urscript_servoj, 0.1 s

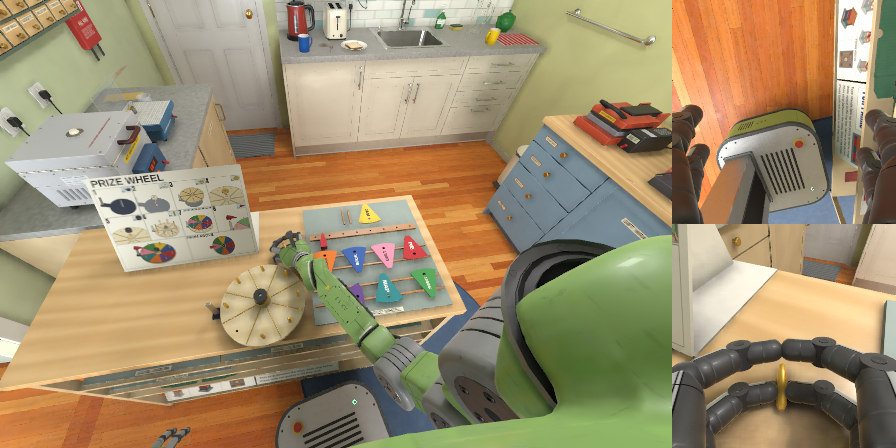R joints -19 -9 24 71 166 28 -88, 632 -5 869, 86 22 -47, 26 -97 1, 0, tips 18 -8 130, 18 5 130, -18 8 129, -18 -13 130. L joints 69 -15 -7 103 151 96 -115, 164 427 685, 0 0 -100, 95 -30 0, 126, tips 18 74 147, 18 -74 147, -18 -74 147, -18 74 147. Torso joints 770. Base. Head -20 52. Camera 102 10 1613, 58 -23 -79, -34 -94 2
servoj([-0.3266, -0.1543, 0.4163, 1.2475, 2.8897, 0.4885, -1.5390]) # right
rq_move(255) # right
set_thumb([0.018, -0.008, 0.130]) # right
set_index([0.018, 0.005, 0.130]) # right
set_middle([-0.018, 0.008, 0.129]) # right
set_ring([-0.018, -0.013, 0.130]) # right
servoj([1.1967, -0.2620, -0.1190, 1.8016, 2.6317, 1.6742, -2.0124]) # left
rq_move(0) # left
set_thumb([0.018, 0.074, 0.147]) # left
set_index([0.018, -0.074, 0.147]) # left
set_middle([-0.018, -0.074, 0.147]) # left
set_ring([-0.018, 0.074, 0.147]) # left
set_torso([0.770])
set_base([0.000, 0.000, 0.0000])
set_head([-0.3484, 0.9102])

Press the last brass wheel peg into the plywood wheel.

servoj([-0.3251, -0.1540, 0.4126, 1.2447, 2.8873, 0.4824, -1.5372]) # right
rq_move(254) # right
set_thumb([0.018, -0.007, 0.130]) # right
set_index([0.018, 0.004, 0.129]) # right
set_middle([-0.018, 0.006, 0.129]) # right
set_ring([-0.018, -0.010, 0.129]) # right
set_base([0.000, 0.000, 0.0001])
